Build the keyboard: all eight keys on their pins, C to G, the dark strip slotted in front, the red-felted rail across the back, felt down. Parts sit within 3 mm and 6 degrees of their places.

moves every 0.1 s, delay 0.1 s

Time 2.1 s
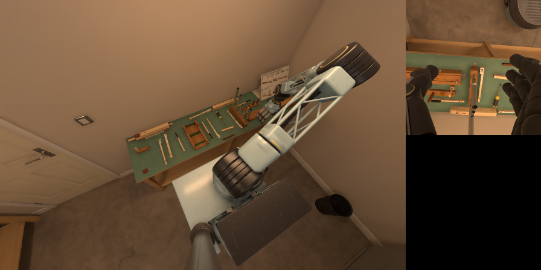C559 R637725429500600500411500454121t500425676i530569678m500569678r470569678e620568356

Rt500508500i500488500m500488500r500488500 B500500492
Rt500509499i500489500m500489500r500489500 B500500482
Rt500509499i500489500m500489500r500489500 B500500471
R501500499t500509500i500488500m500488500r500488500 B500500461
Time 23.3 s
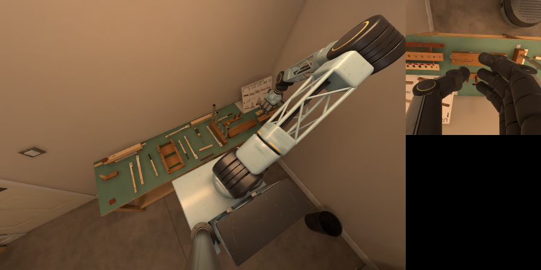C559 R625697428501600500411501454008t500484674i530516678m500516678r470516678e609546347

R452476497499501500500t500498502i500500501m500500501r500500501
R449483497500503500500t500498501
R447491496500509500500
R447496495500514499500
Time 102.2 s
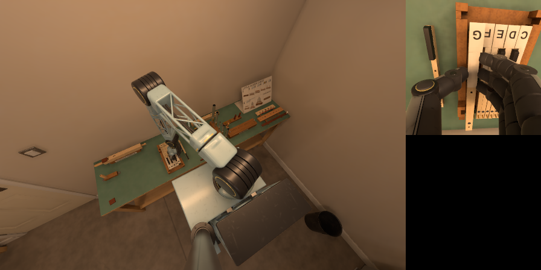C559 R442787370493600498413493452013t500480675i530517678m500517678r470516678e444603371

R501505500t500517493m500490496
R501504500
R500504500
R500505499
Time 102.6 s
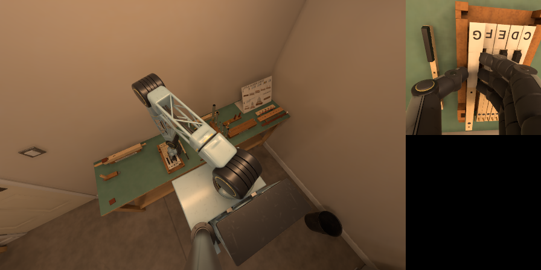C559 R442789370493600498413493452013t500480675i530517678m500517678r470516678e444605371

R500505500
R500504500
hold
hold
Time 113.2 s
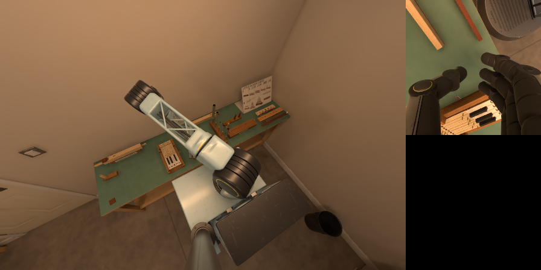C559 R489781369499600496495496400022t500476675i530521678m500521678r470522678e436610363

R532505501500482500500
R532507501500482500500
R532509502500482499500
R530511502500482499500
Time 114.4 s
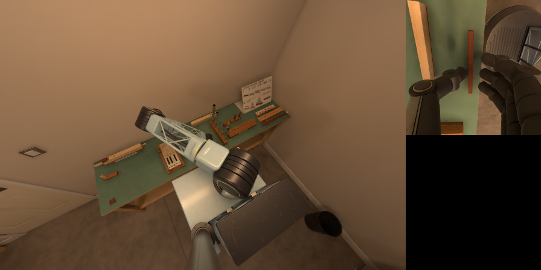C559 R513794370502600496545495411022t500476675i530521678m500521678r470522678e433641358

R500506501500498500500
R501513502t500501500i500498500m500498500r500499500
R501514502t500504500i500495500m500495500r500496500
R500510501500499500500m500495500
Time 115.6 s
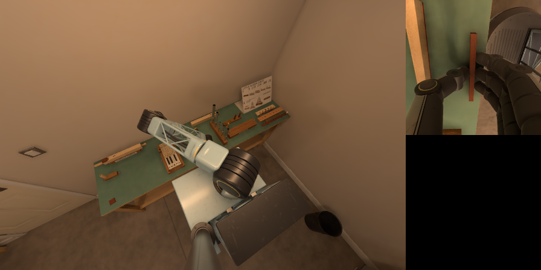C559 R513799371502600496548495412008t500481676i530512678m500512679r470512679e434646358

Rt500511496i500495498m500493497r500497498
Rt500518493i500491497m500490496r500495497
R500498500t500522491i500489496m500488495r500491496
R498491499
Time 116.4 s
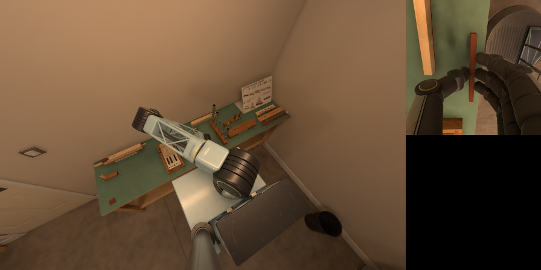C559 R506789368502600495547495412004t500484676i530511678m500511678r470512678e429634353

R457475483499500499500
R456481482
R454485482499500500500
R453489482498500500500
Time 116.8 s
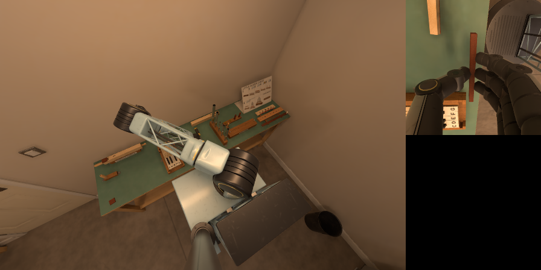C559 R487780361503600495547494412004t500484676i530511678m500511678r470512678e422617342

R452493482
R452497481499500499500
R452500481
R452503481499500500500
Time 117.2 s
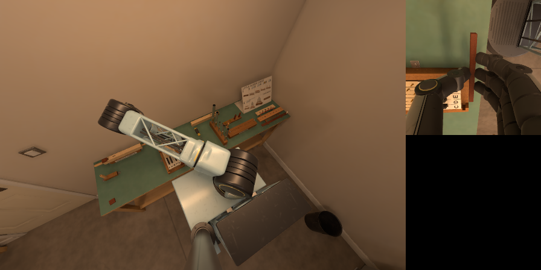C559 R466779352504600493547492412004t500484676i530511678m500511678r470512678e419605334

R452507482
R454512483499500500500
R457515483499500500500
R471516489
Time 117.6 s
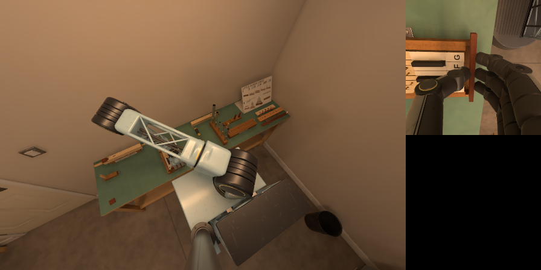C559 R446784345505600492547491412004t500484676i530511678m500511678r470512678e420602333

R487515495
R497509499
Rt500519492m500487495
hold
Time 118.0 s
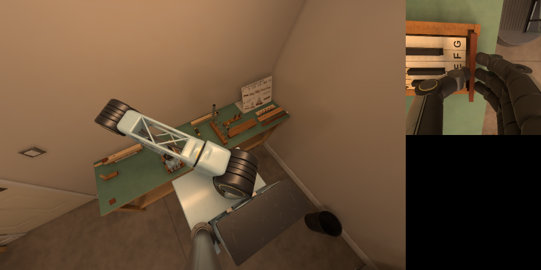C559 R442788343505600492547491412004t500484676i530511678m500511678r470512678e419606334

R501500500
hold
R501501502
R502502504
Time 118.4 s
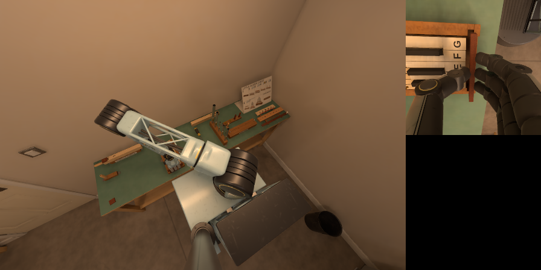C559 R442788344504600492547491412004t500484676i530511678m500511678r470512678e419606334

R503502504
hold
R500501500
R500504499
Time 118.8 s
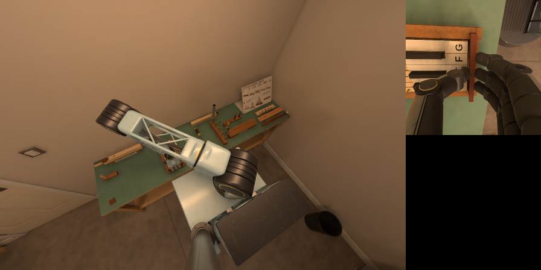C559 R443789345504600492547491412004t500484676i530511678m500511678r470512678e419607334

R500505500
R500505500
R501505500
R501506500
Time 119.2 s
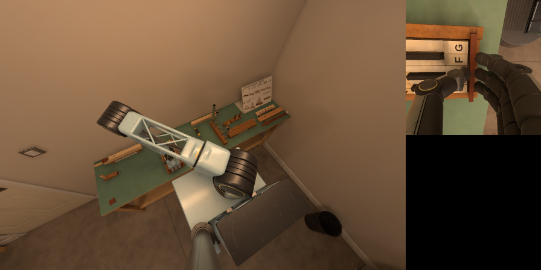C559 R443791345504600492547491412004t500484676i530511678m500511678r470512678e419609334

hold
R500502500
hold
hold
Rt500513495i500493497m500491496r500494498
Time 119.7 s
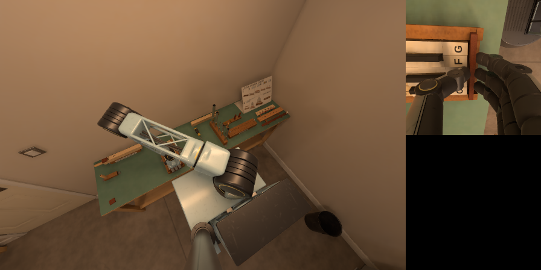C559 R443792345505600492546491412004t500483676i530511678m500511678r470512678e419610334

R500500500t500503499i500498499m500498499r500499499
Rt500499500i500501500m500501500r500501500
hold
Rt500499500i500501500m500501500r500501500
Ri500501500r500501500
Rt500497500i500504500m500504500r500504500
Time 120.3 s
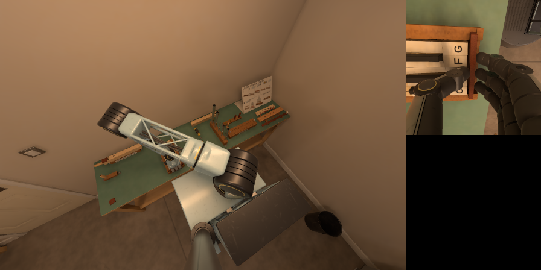C559 R443792344504600492547491412008t500481676i530513678m500513679r470513678e419610334

Rt500496500
hold
hold
R501496501500500499500t500500499i500499500m500499500r500499500
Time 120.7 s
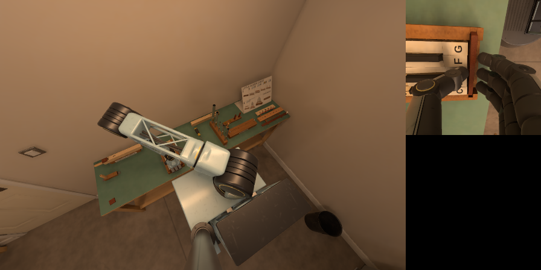C559 R443792345504600492547491412015t500478676i530516678m500516679r470517678e419610334

R503493502501500497500t500499500i500503500m500503500r500502500
R509495504504500494500
R514500506505500490500
R512502505505500490500
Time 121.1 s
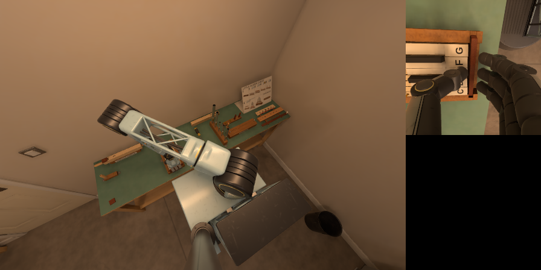C559 R446790346511599495546491412018t500478676i530518678m500519679r470518678e421608338

R508502507504500493500t500501500r500501500
R505504503
R502505500
hold
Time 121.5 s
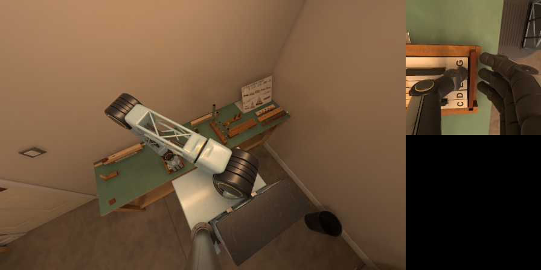C559 R449792348519598500545491411018t500478676i530519678m500519679r470519678e423609344

hold
Rt500502500i500498500m500497500r500498500
R500500500t500505500i500494500m500493499r500494500
Rt500505500
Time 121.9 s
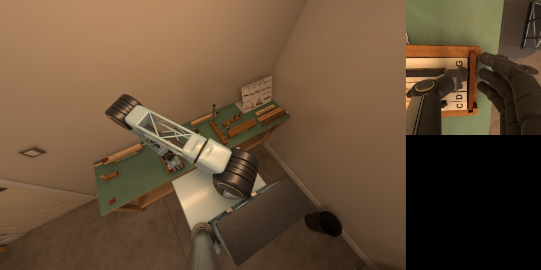C559 R449792348519598500545491411016t500479676i530518678m500518679r470519678e423609344

Rt500505500i500494500m500494500r500494500
Rt500505500i500494500m500495500r500494500
Rt500501500i500494500m500500499r500494500
Rt500504499i500498499m500498499r500498499
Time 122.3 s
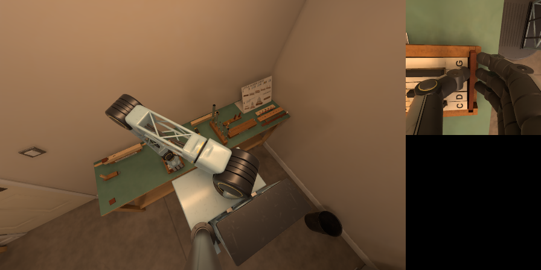C559 R449792348519598500545491411007t500483677i530512679m500513679r470513679e423609344

Rt500509496i500496498m500496498r500497498
Rt500514494i500495497m500493498r500495497
Rt500515494i500493497r500493497
Rt500515494m500493498r500492497
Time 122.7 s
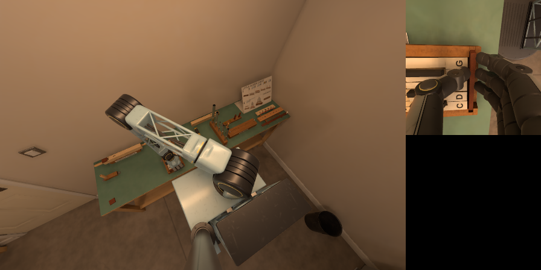C559 R449792348519598500545491411005t500484676i530512678m500512678r470512678e424609344

Rt500514494i500493497
Rm500492497
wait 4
R499500500
R498500499
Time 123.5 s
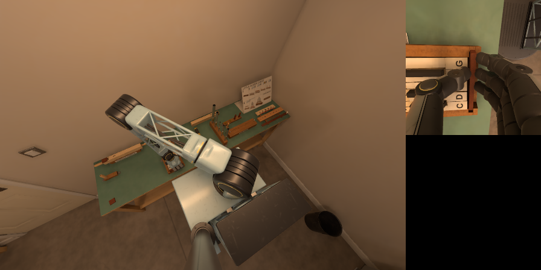C559 R449792348519598500545491411005t500484676i530512678m500512678r470512678e424609344

hold
R499500499
hold
hold
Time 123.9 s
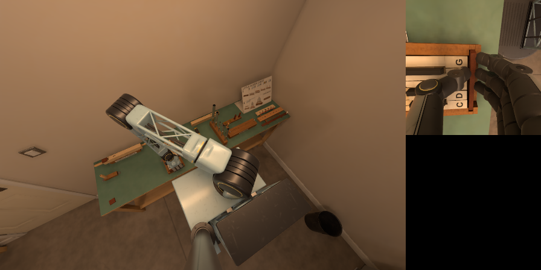C559 R448792347519598500545491411005t500484676i530512678m500512678r470512678e424609344

R501500500499500501500
R502500500498500503500
R503500500497500505500e482507464
R502499500497500506500
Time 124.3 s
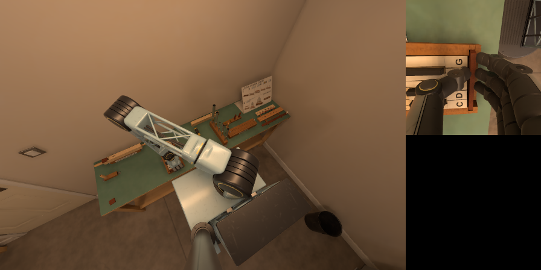C559 R448792347515599497546490411005t500484676i530512678m500512678r470512678e420610337

R502499500497500506500
R502500502497500506500e493507485
R503500502497500505500
R502500501498500504500
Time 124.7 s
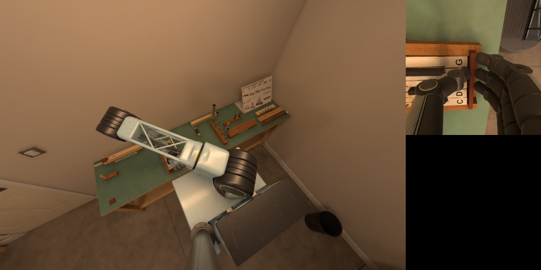C559 R449792348507600493546490412005t500484676i530512678m500512678r470512678e417613330

hold
hold
hold
R500499500t500507498i500496499m500497499r500496499
Rt500501500i500499500m500499500r500499500
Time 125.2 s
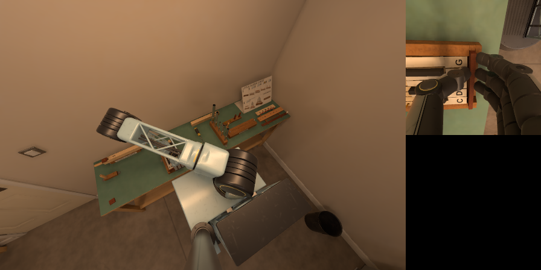C559 R449792348505600492547491412005t500484676i530512678m500512678r470512678e417613330

R500499500t500499500i500501500m500501500r500501500
hold
Rt500499499i500501499m500501499r500501499
Ri500502500m500501500r500501500
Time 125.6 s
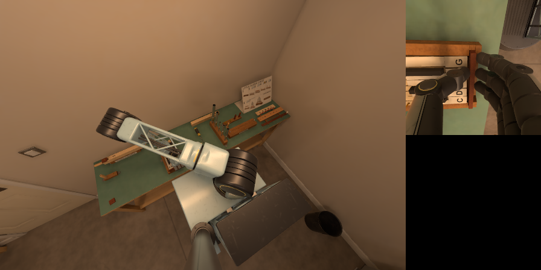C559 R449791348505600492547491412008t500482677i530513679m500513678r470513679e417613330

Rt500495500i500506500m500505500r500506500
Rt500493500i500507500m500507500r500507500
hold
Rt500497500
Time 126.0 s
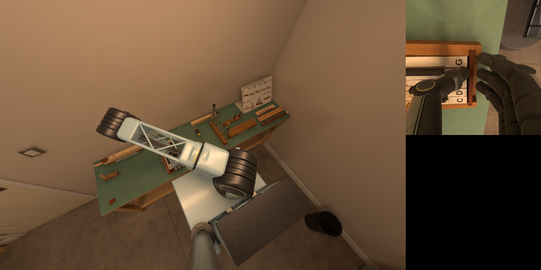C559 R449791348505600492547491412017t500478676i530519678m500518678r470519678e417613330

R501499500
R503493502t500497500i500504500m500504500r500504500
R506486505t500496500i500504500m500504500
R518483514500501501500
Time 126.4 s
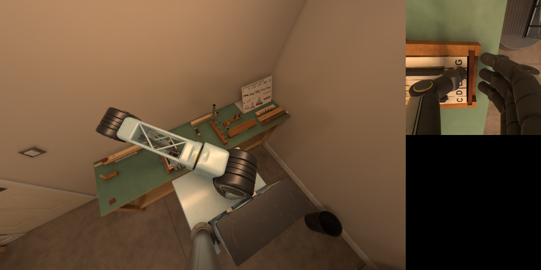C559 R450789348505600492547491412024t500475676i530522678m500522678r470522678e417610330

R531484523t500499500
R539487529501501501500
R540490530501501500500
R540493530
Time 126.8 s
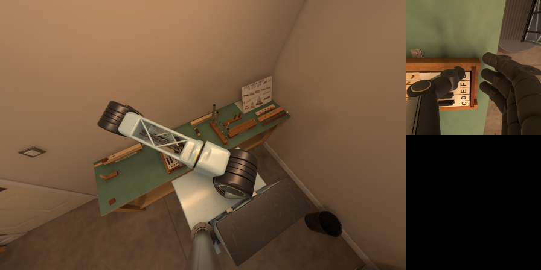C559 R463783358504600493546492411028t500473676i530524678m500524678r470524678e420609337

R540495530500501500500
R541498531501501501500
R541500531501501501500
R540502530501501500500e515516527
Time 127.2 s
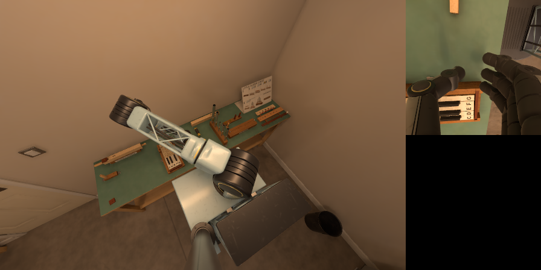C559 R480781371503600494544493411028t500473676i530524678m500524678r470524678e427614350

R540505530501501500500e517518528
R540508530501501500500e520522529
R539511530501501500500
R538514529501501500500
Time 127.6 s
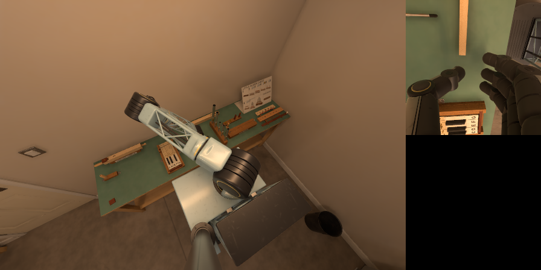C559 R498783384503600494543494410028t500473676i530524678m500524678r470524678e435621363

R536517528
R525518518501501501500
R511516508
R502510501
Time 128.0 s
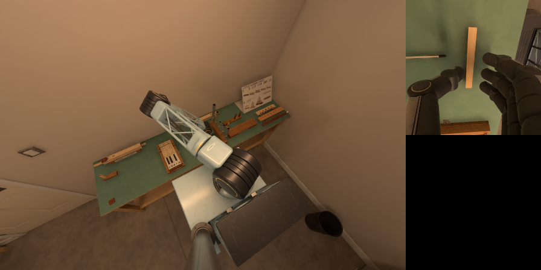C559 R511790394501600495542495409028t500473676i530524678m500524678r470524678e443630372

R500503500
hold
hold
R500509500500501499500
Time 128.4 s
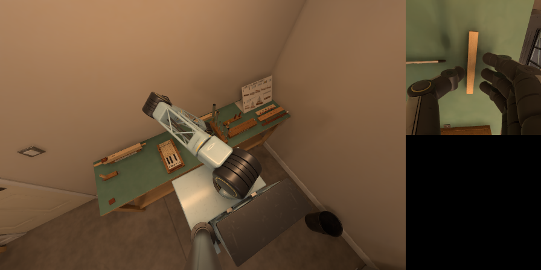C559 R511792394502600495542495409028t500473676i530524678m500524678r470524678e443631372

R500517500500502499500t500502500i500498500m500498500r500497500
R500516500500502500500t500506500i500495500m500495500r500494500
R500510501i500495500
R500505500t500506500i500495500m500495500r500494500
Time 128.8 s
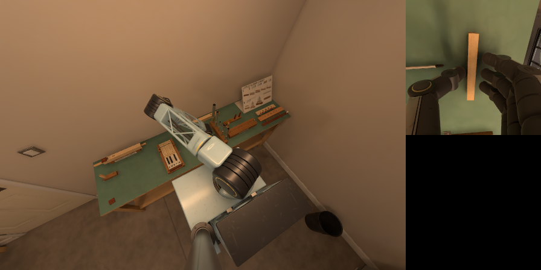C559 R511797394502600495540495408023t500476676i530522678m500522678r470521678e445636373

Rt500506500i500494500m500495500r500494500
R500500500t500506500i500495500m500495500r500494500
Rt500503500i500494500m500495500r500497500
Ri500499499m500499500r500498499
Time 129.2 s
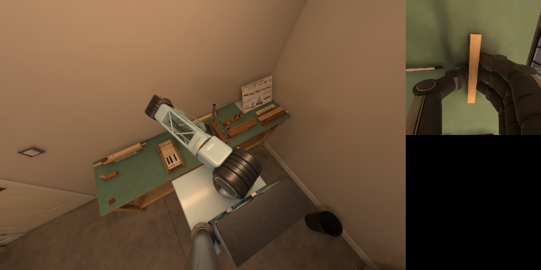C559 R511798395502600495540495408013t500480677i530517679m500517678r470516679e445636373

Rt500509497i500496498m500497499r500495498
Rt500516493i500492496m500493497r500491496
Rt500521490i500489496m500490496r500488495
Rt500520491
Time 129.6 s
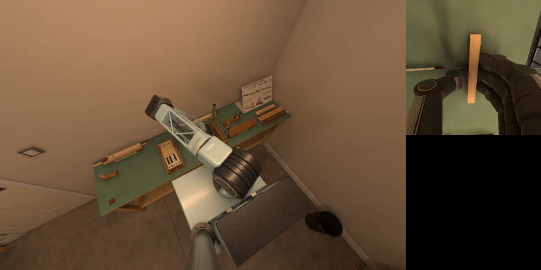C559 R511798395502600495540495408011t500482676i530516678m500516678r470515678e445636373

Ri500489496m500490496
R499498500
R497491500
R492483500
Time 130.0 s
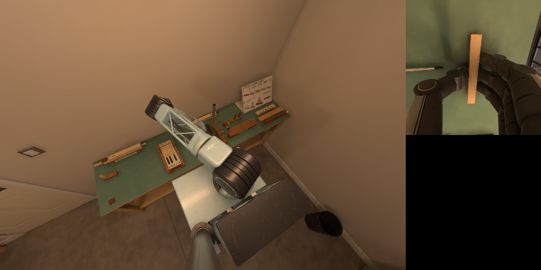C559 R511798394502600495540495408010t500482676i530516678m500516678r470515678e444635373

R477478499
R460477499499499500500
R451478499
R449481500500499499500
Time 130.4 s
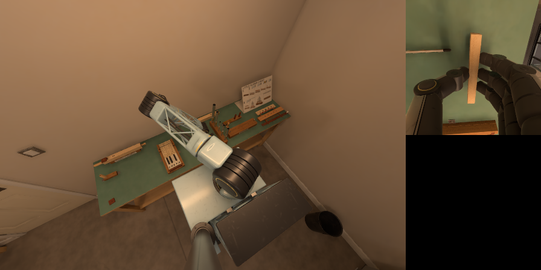C559 R499788394502600495541495409010t500482676i530516678m500516678r470515678e438622367

R448485500500498499500e482475476
R447488499499498500500e483479476
R446490500e484483476
R446491500499499500500
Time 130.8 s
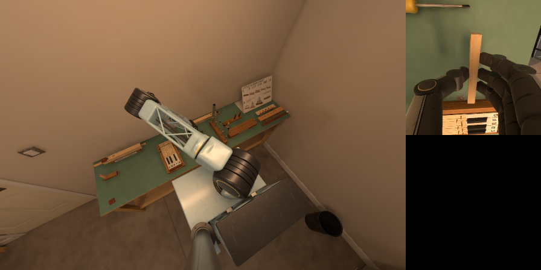C559 R476782394503600495542494410010t500482676i530516678m500516678r470515678e431612356

R446493499
R446494499500499500500
R446496500500499500500
R446496500500499500500
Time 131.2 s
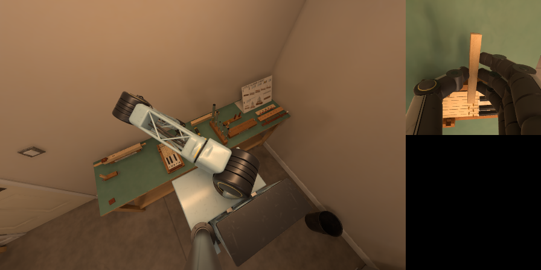C559 R452779394503600494544493410010t500482676i530516678m500516678r470515678e424610345

R446498499499498500500
R446498500
R446499500
R449500500500499501500
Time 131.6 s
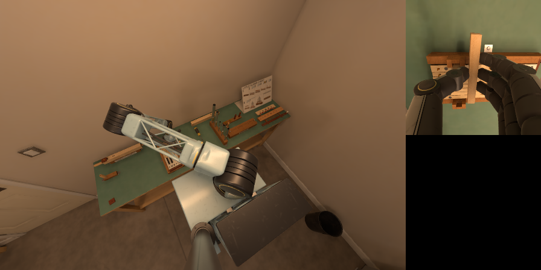C559 R429778394504600493545492411010t500482676i530516678m500516678r470515678e418614333

R466506500
R485511500
R496508501
hold
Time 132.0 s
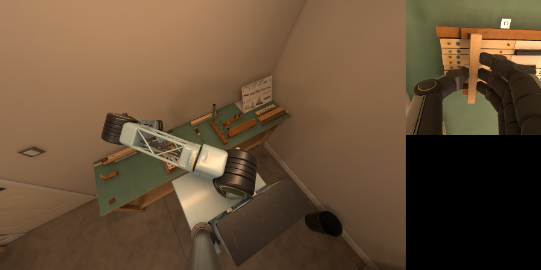C559 R416781394504600493546492412010t500482676i530516678m500516678r470515678e416619330

hold
hold
hold
hold
R501500500
